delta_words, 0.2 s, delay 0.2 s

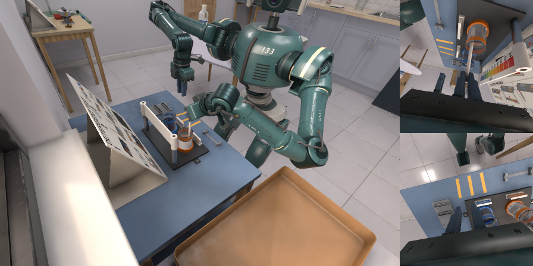R -50 454 770, 0 100 0, 60 0 -80, 22. L -6 421 564, -44 70 56, -79 0 -61, 7. Base. Camera 599, 4 67 74, 100 -7 0

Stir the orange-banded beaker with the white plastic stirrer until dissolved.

R right 0 L left 19 near 14 tipaway 0 close 7 B500500500
